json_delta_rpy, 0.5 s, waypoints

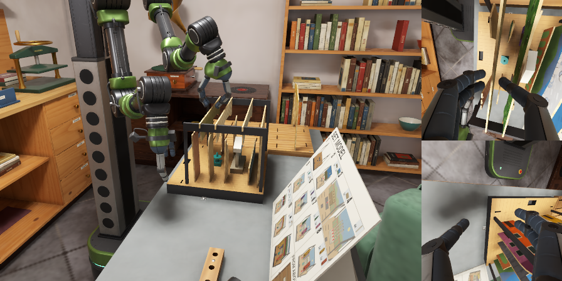R 354 -497 105, 1 39 -92, -17 91 39, 80, tips 0 -49 146, 12 48 147, -12 48 147. L 449 -278 243, -18 1 -98, 98 1 -18, 22, tips 0 21 145, 12 -19 146, -12 -19 146. Base. Camera 660 -1306 529, -19 91 -38, 98 21 0

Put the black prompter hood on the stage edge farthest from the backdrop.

{"right": {"position": {"x": 105.7, "y": -68.7, "z": -20.5}, "rotation": {"roll": -14.5, "pitch": 2.9, "yaw": -18.9}, "grip": 0.35, "thumb": {"thumb_x": 0.0, "thumb_y": 17.2, "thumb_z": -0.9}, "index": {"index_x": 0.0, "index_y": -16.7, "index_z": -1.0}, "middle": {"middle_x": 0.0, "middle_y": -16.6, "middle_z": -1.0}}, "left": {"position": {"x": 34.1, "y": 107.3, "z": 24.7}, "rotation": {"roll": -7.1, "pitch": 6.6, "yaw": 6.7}, "grip": 0.95, "thumb": {"thumb_x": 0.0, "thumb_y": 51.7, "thumb_z": 0.5}, "index": {"index_x": 0.0, "index_y": -52.9, "index_z": 0.6}, "middle": {"middle_x": 0.0, "middle_y": -50.9, "middle_z": 0.6}}, "base": {"forward": 0.0, "left": 0.3, "turn_left": 0.0}}
